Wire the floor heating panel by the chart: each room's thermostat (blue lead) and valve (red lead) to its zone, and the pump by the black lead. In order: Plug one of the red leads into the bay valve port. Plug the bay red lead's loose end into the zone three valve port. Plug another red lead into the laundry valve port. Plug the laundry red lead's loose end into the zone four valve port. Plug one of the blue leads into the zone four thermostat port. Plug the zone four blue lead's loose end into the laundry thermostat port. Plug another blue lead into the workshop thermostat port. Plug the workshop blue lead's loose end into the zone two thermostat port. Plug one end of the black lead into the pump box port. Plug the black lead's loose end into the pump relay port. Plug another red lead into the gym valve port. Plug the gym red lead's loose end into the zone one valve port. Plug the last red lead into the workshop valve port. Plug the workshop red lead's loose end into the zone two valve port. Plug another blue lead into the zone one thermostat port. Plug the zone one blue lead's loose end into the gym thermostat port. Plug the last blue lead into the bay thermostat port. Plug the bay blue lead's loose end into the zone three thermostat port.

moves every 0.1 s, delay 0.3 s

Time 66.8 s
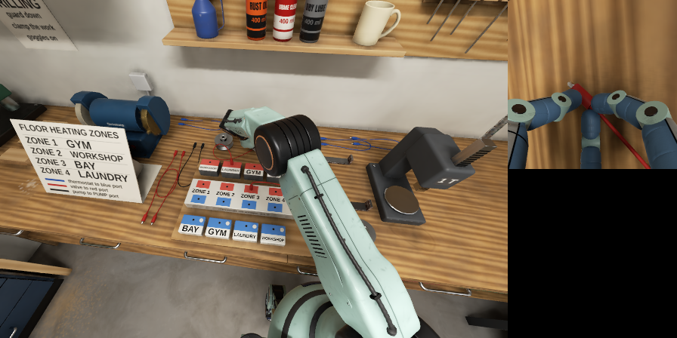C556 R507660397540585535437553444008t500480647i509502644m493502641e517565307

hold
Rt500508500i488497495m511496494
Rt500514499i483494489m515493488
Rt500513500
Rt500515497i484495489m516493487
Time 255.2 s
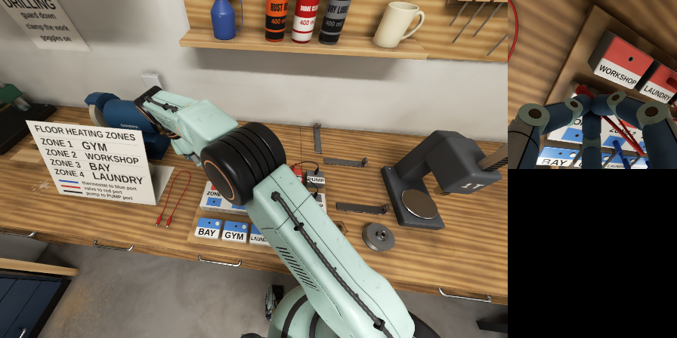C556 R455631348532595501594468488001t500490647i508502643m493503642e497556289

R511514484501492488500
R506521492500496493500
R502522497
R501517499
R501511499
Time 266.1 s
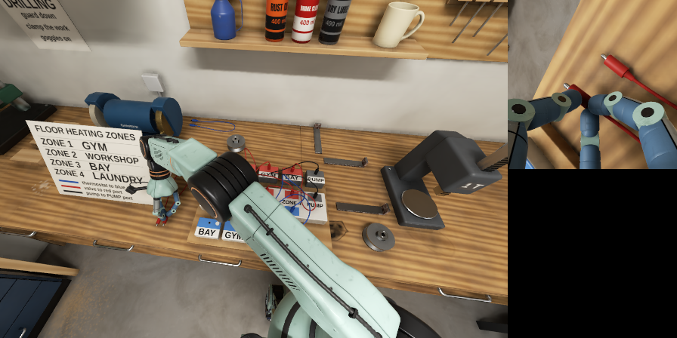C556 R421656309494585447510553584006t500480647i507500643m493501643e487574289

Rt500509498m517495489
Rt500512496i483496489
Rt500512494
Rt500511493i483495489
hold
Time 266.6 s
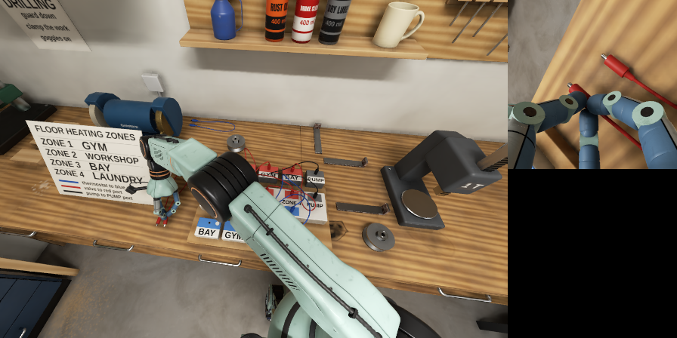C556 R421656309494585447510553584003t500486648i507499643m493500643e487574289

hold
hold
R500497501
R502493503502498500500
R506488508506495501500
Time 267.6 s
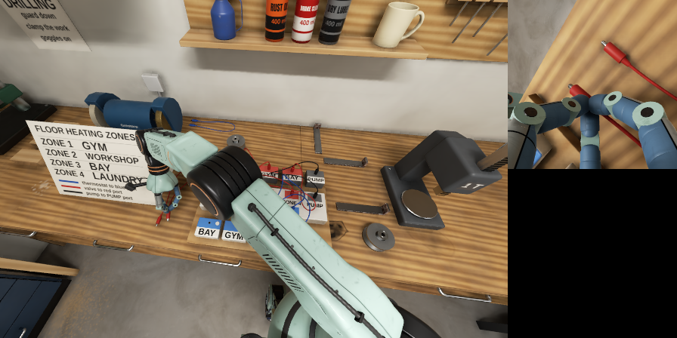C556 R424651314497590456500544590000t500490645i507500644m493501643e489569288

R523476533524478509500
R522476533524477511500
R523477532523478512500
R524477532522478514500
R528480531519479515500
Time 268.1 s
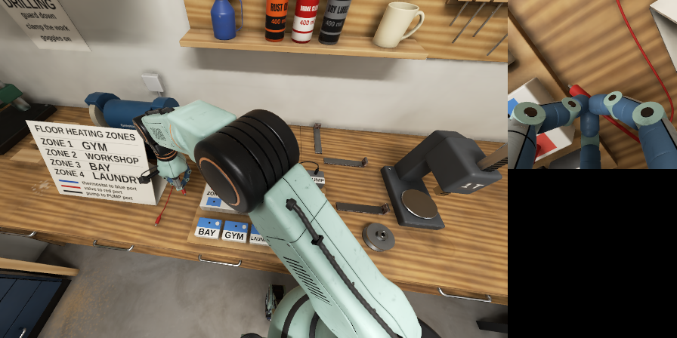C556 R436639332493600495461502592000t500490645i507500643m493501643e499546283

R532484528517480516500
R534487525514482516500
R534490522511485515500
R534494520509486514500
R534499519508486514500
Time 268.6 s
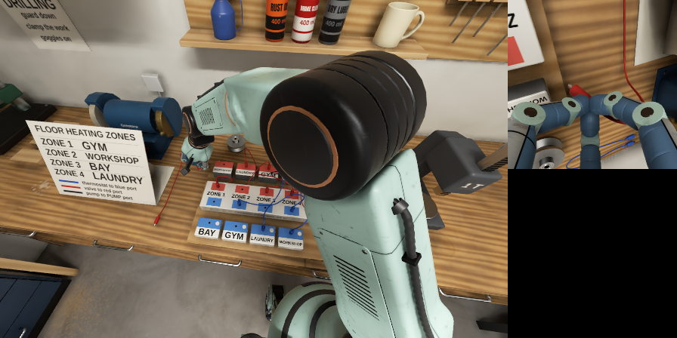C556 R450628349463590522435458564000t500490645i507500643m493501643e519528278

R532503518507487514500
R526509515506490512500
R518515511504492509500
R509519505
R503519502501499502500
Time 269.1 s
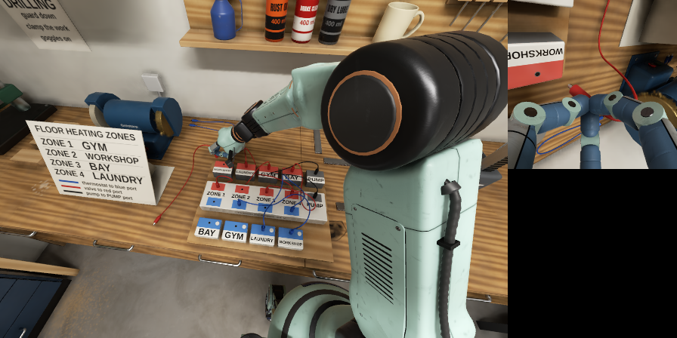C556 R467626359436573522437433540000t500490645i507500644m493501643e533525282

R501515500
R500509500500500500500
R500504500
hold
R500500499
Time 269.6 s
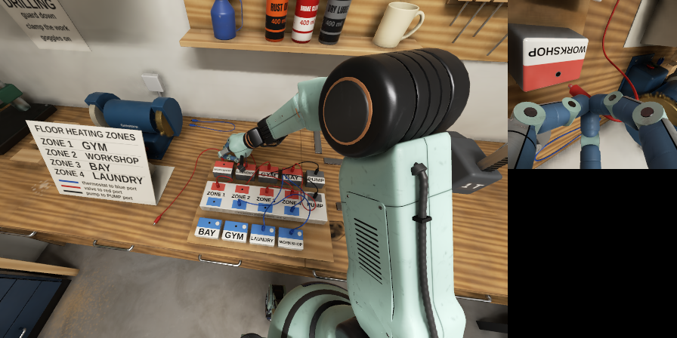C556 R471635361430568520440428534000t500490645i507500644m493501643e536531290

hold
R500500500
R500503500
R500506499
R500508499
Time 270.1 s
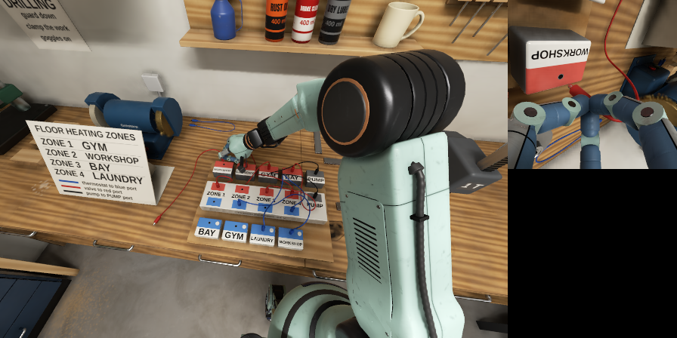C556 R471636361430569520439428534000t500490645i507500644m493501643e536531290

R500508499499500501500
R500508499
R500507500
R500504500
R500503500t500495502
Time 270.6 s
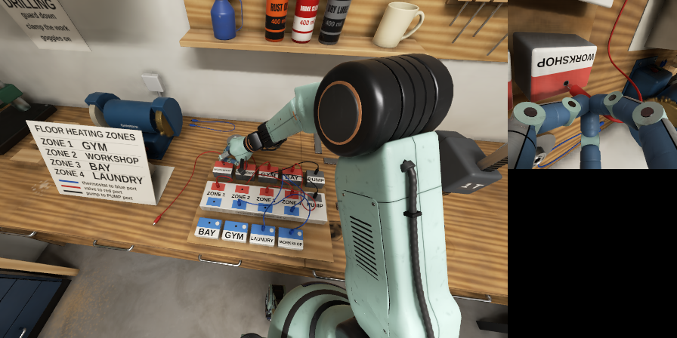C556 R471639361430568520440428535000t500490645i507500644m493501643e536533292

Rt500492503
Rt500490504
Rt500492503
Rt500501500
R500502500t500505498
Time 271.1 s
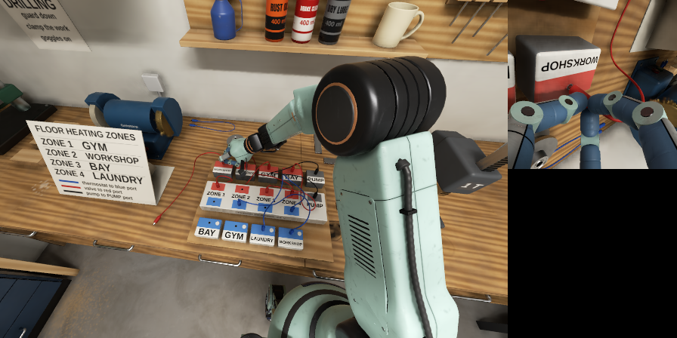C556 R471640361429568520440428535004t500484647i507500643m493501643e535534293

R500504501
R500505501
R500506501
R500507501
R501508500
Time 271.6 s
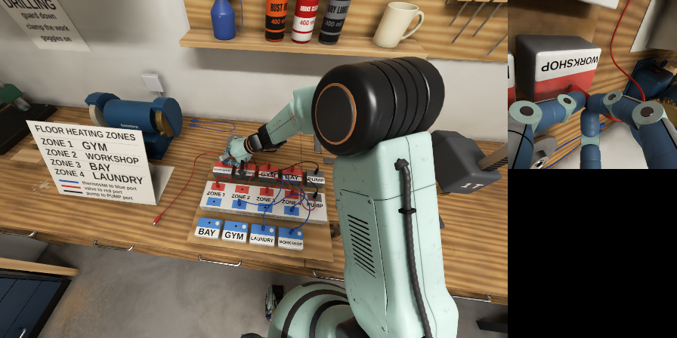C555 R471641361429568520440428535004t500484647i508499643m494501643e535534293

R501509499
hold
Rt500502499
hold
hold
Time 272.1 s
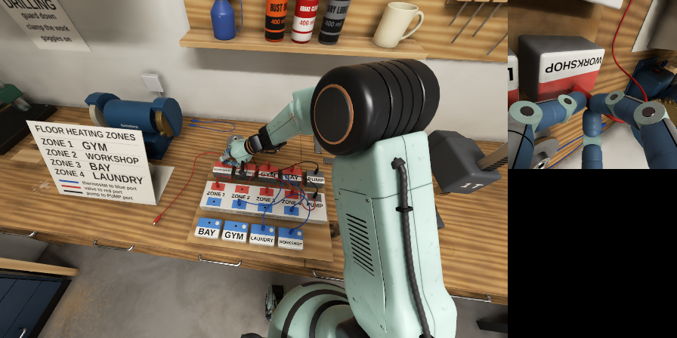C555 R471642361429568520441427535004t500485647i508501644m495502643e535535294

R499502500
R499501500
R500500500
R500499500t500501500i482496489m516494489
R500499500
hold
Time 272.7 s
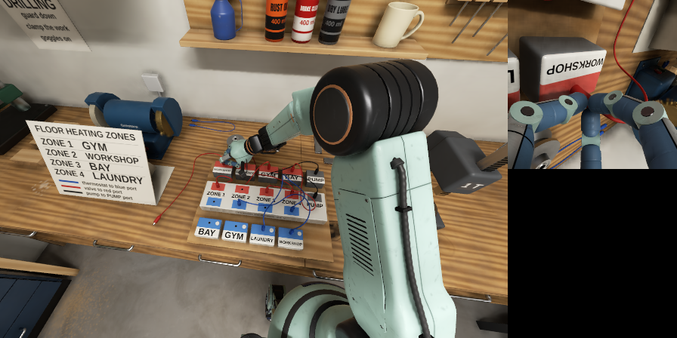C556 R471642361429568520440428535003t500486646i508500644m494501643e535535294

hold
Rt500494499i512511503m487511504
Rt500493500i514513504m484513505
Rt500493500i516515504m483514505
Rt500498500i507508502m492505502
Rt500501500i499501500m500499500
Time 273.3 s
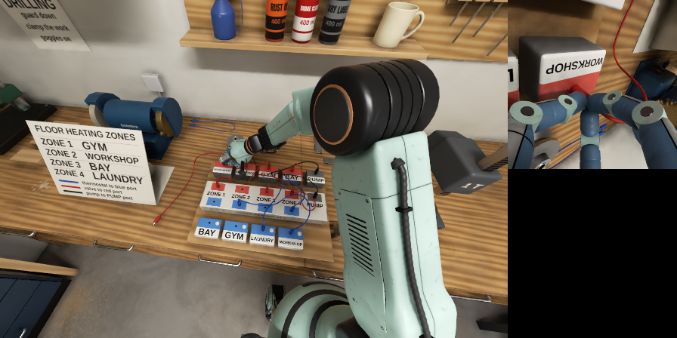C556 R471642361430568520440428535004t500485647i508500643m494501643e535535294

Rm504497499
Ri497497499
R502497499i498498500
R505494499
R510489498
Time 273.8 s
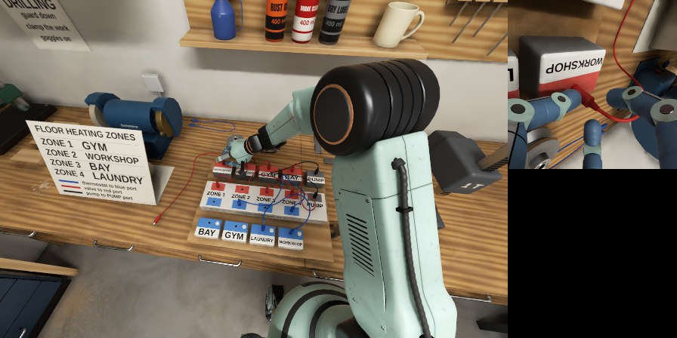C556 R471642361430568520440428535027t500480647i519512647m481511647e535535293

R514484496
R518479495
R519476494
R514477492499503498500
R505479490498507495500
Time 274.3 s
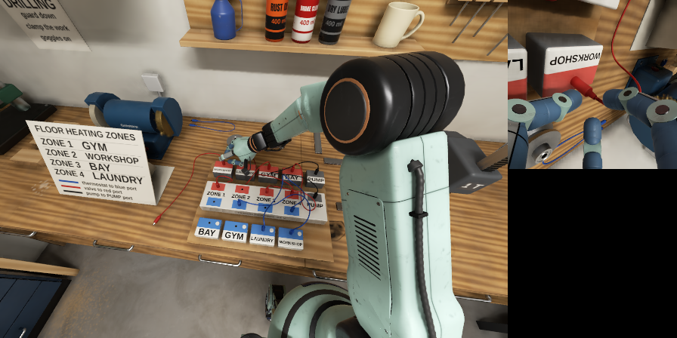C556 R475638360430568520440428535024t500480647i517510647m483510647e538531291

R489483487497513490500
R477487485495518487500
R473492486494518488500
R474497489494516491500
R476499490494514492500
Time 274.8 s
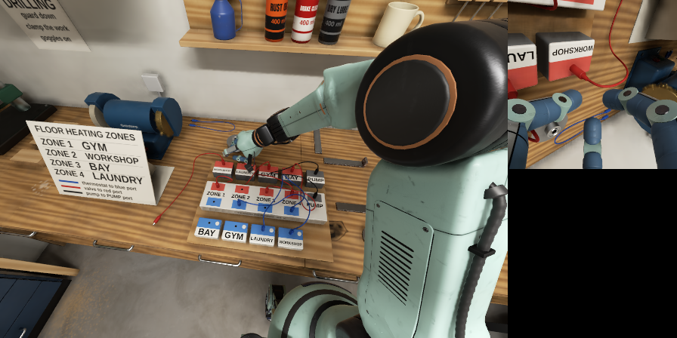C556 R479626355438574525439434544024t500480647i517510647m483510646e540521278

R476499489494514492500
R474500487493516491500
R470503485490519490500
R468504484487522490500
R466506481485525490500
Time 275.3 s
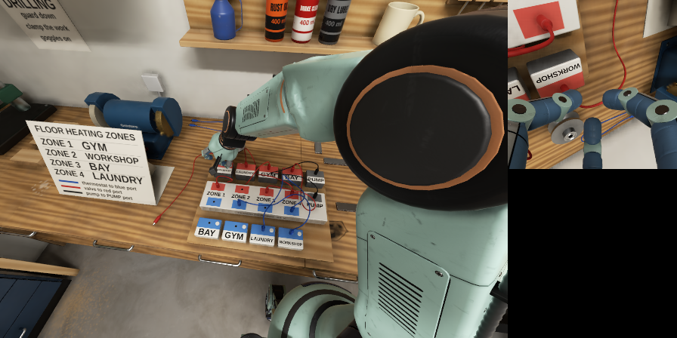C556 R466624348461587531445451567024t500480647i517510647m483510646e531519271

R462508476480529490500
R457511472476532491500
R455513472475533494500
R456516472475533498500
R457520472475533502500
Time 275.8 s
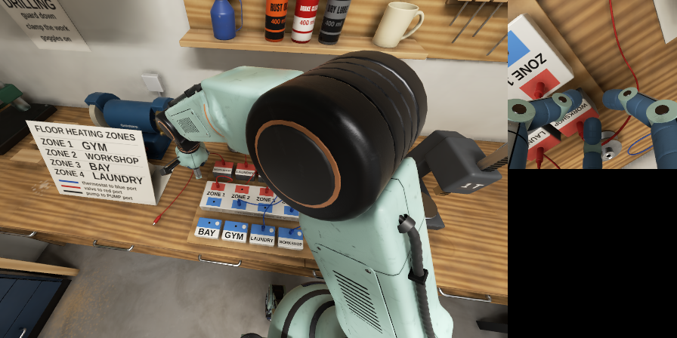C556 R449627338489598517474481595024t500480647i517510647m483510646e513528274

R459525474476532504500
R463529478479528506500
R469530482483524507500
R479526488488518506500
R488520493493511504500
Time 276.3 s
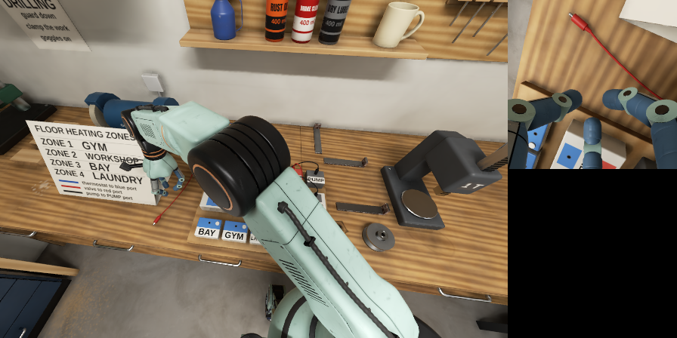C556 R426636322490597477532525591024t500480647i517510647m483510646e495550283

R494515497497505503500
R498508500
hold
R500501500
hold
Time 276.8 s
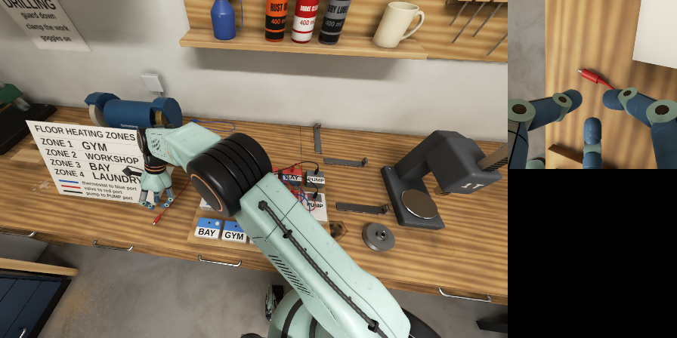C556 R415649315474589463552545573024t500480647i517510647m483510646e492559286

hold
Rt500493500i496498500m504498500
hold
Rm503498500
hold
hold
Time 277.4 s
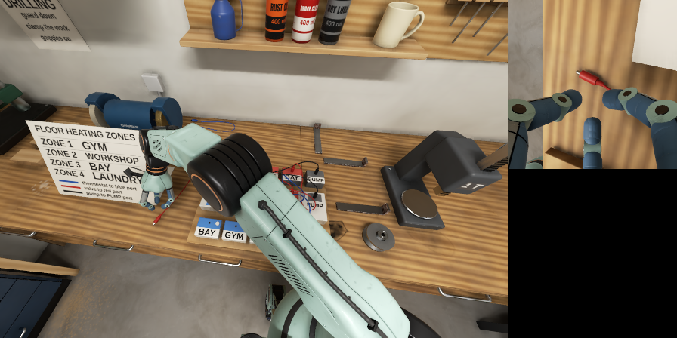C556 R414650315474589463552545573024t500479647i517510647m483510646e492559287

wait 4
R498505498500501500500
R496511495
R493518491499501500500
R491523490499501500500
R492524492500501500500
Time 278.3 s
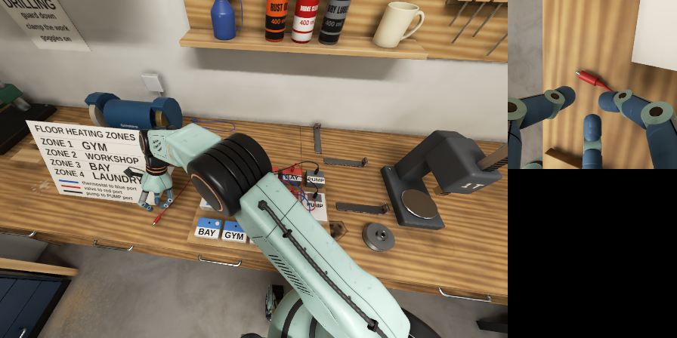C556 R414650315473589464552545572023t500473647i513508647m486508646e492560287

R496521495
R498516497
R499511498
R499507500
R500505500
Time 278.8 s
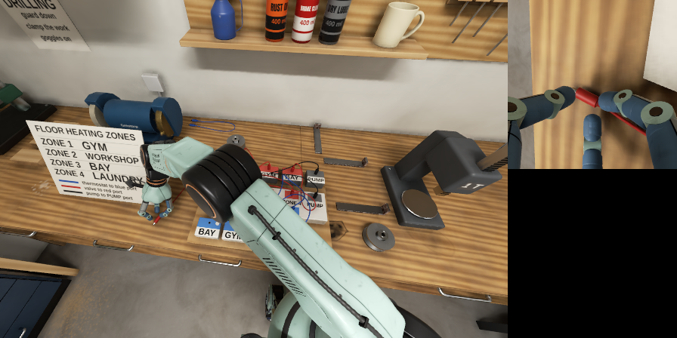C556 R411661311473589463553545571023t500473647i513508647m486508646e488566286

Ri502502501m500502501
Ri503504502m501504502
Ri503506503m501506503
Ri504508503m500508503
Ri504509503m499509503
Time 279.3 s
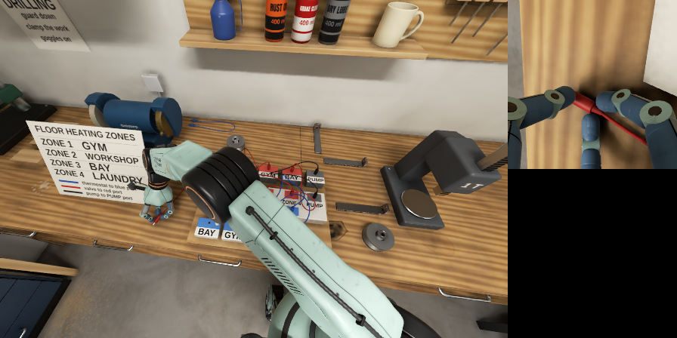C556 R410664311473589464553545571021t500473647i513506646m487506646e487567287

hold
R499504500
R499503500
hold
hold
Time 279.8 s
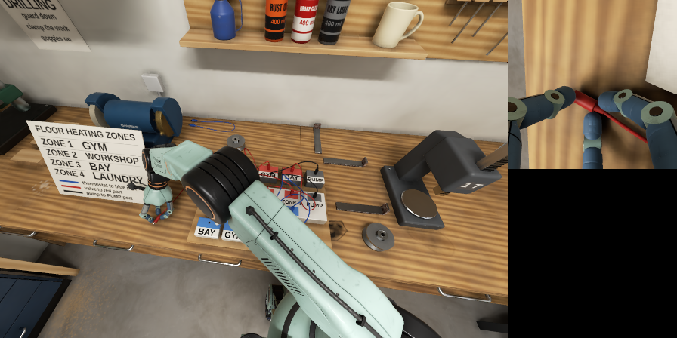C555 R410664311473589463553546571021t500473647i513508647m488507647e487567287

R500503501
R500502501
hold
Ri500497500m498499499
Ri500495499m497498498
Ri500494499m496497498
Ri500495499m497498498
Ri500499500m500501500
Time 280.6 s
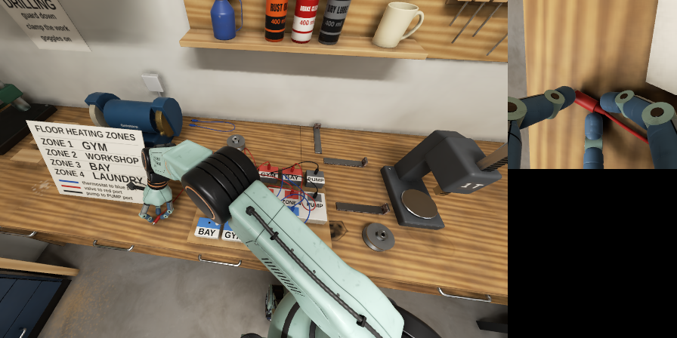C555 R410663311473589463553545571022t500473647i513509647m487508647e487567286

R500501500i500503500m502502501
hold
Rm502501502
R500500500i500504501m502503502
R500501500i501505502m502504503
R500502501i500502501m501506502
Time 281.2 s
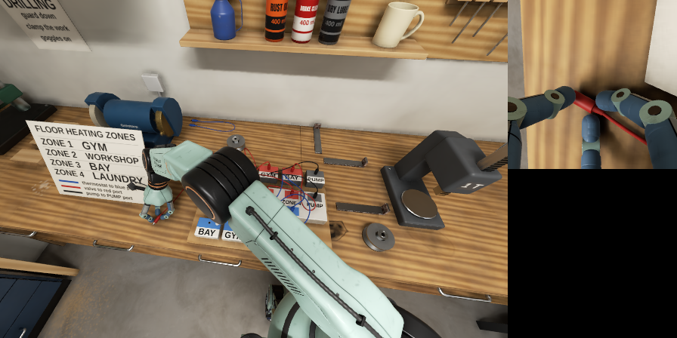C556 R410664311473589463553545571022t500473647i513506646m486506646e487567286

Ri501502501m501507502
Rm499508500
Rm499509499
Ri502501501m497510499
Ri499499501m500505500
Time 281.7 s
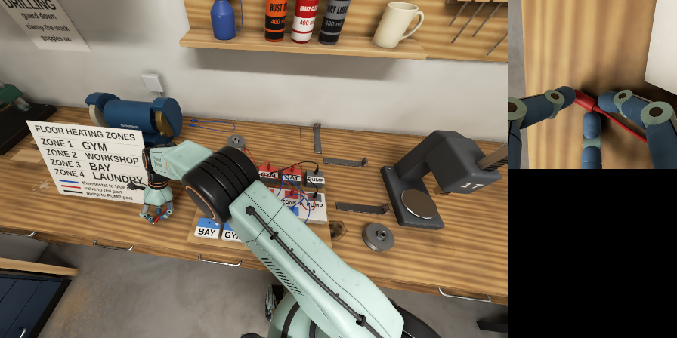C555 R410664311473589463553546571021t500473647i513508647m488506647e487567287

Ri484491490m515490490
Rm516489490
hold
Ri490500495m509497495
Ri490502496m509499496
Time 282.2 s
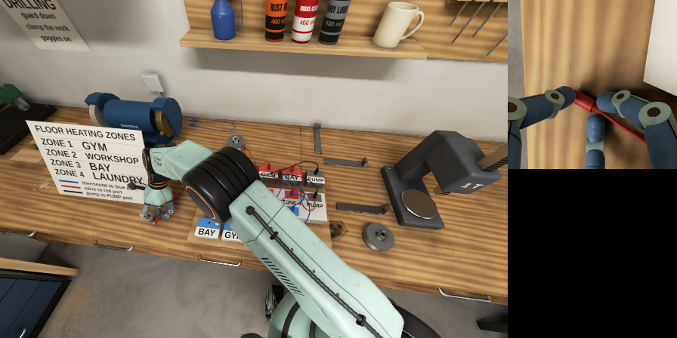C556 R410664311473589463553545571018t500473647i509505645m491509644e487567287

hold
hold
Rm508497495
hold
hold
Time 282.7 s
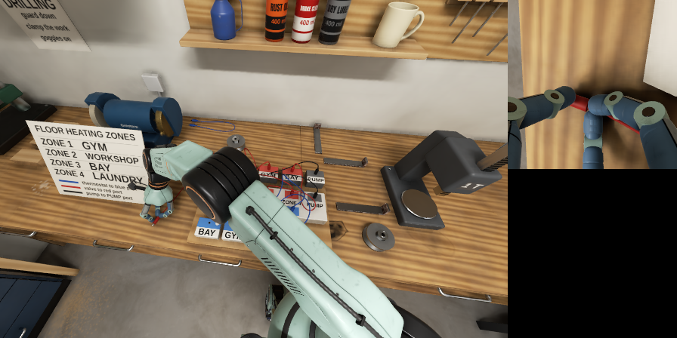C556 R410664311473589463553545571012t500473647i507501643m494505642e488567287

R500494500
R500488500
R500481500
R500477500
R500485500
